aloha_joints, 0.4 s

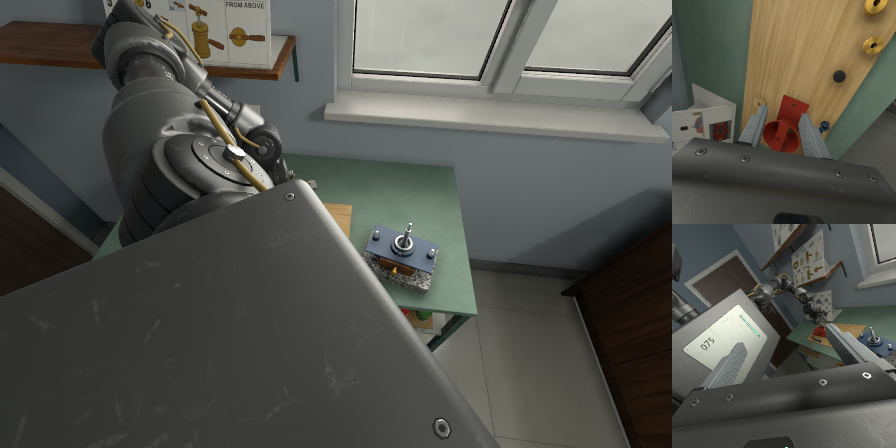R joints 49 37 -16 126 -63 42 -78, 362 -103 602, -37 93 -7, 88 32 -36, 110. L joints 48 93 -102 120 -38 -41 -107, 226 596 163, 12 31 -94, -51 -79 -32, 44. Torso joints 937. Head 60 54. Camera 87 63 823, 30 51 -81, 86 -51 0
[0.838, 1.618, -1.775, 2.093, -0.655, -0.718, -1.865, 0.40, 0.860, 0.640, -0.284, 2.191, -1.098, 0.734, -1.356, 1.00, 0.937, 1.039, 0.942]

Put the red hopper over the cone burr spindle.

[0.767, 1.603, -1.798, 1.753, -0.721, -0.283, -2.074, 0.40, 0.860, 0.639, -0.284, 2.191, -1.098, 0.734, -1.357, 1.00, 0.937, 1.039, 0.942]
